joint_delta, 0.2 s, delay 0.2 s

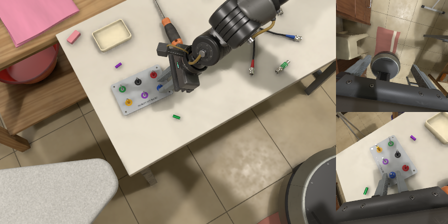R joints -33 107 16 93 -42 -7 124, 535 -667 853, 54 -20 -82, -35 -94 0, 22. L joints 133 -9 -132 87 -42 44 -171, 528 -3 947, 0 0 -100, 0 -100 0, 110. Torso joints 592. Camera 674 -353 1671, -13 -28 -95, -87 49 -2

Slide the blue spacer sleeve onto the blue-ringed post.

R611492486524409512499511 L501500501501500499501500
